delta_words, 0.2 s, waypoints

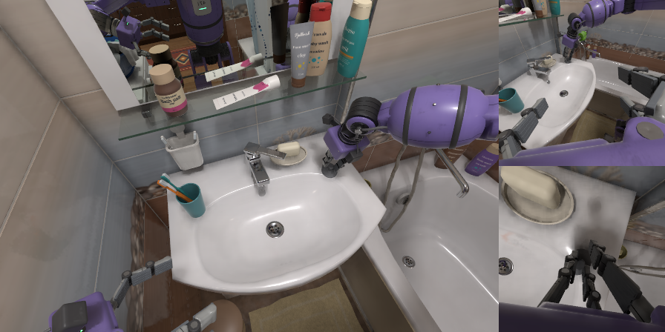R 209 604 508, -9 96 28, 95 0 32, 15. L -130 394 88, 72 42 56, 68 -25 -69, 128. Camera 1541, -7 76 64, 100 10 0

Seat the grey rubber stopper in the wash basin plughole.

R left 4 up 12 near 5 tipaway 0 close 3 L right 0
